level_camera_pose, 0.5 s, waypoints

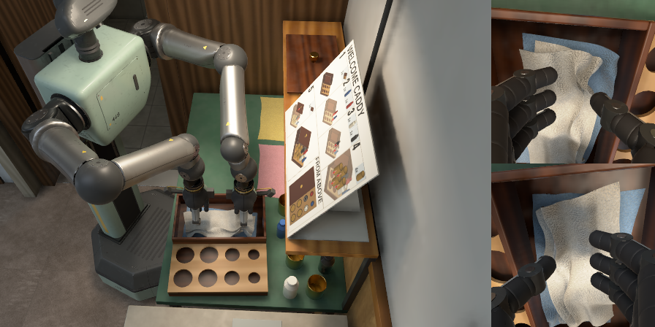R -155 1171 719, 0 100 -5, 1 5 100, 32, tips 0 -26 145, 23 24 147, 0 24 147, -23 24 146. L -9 1175 713, -1 100 -6, 0 -6 -100, 32, tips 0 26 145, 23 -23 147, 0 -24 146, -23 -24 147. Base. Camera 2065, 0 78 62, 100 0 0
R461793430500600495501505600032t500500500i500500500m500500500r500500500 L498794428499600494500494400032t500500500i500500500m500500500r500500500 B500500500

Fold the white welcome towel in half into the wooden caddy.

R461784433500600500501500600032t500499500 L498785432499600499500499400033m500499500
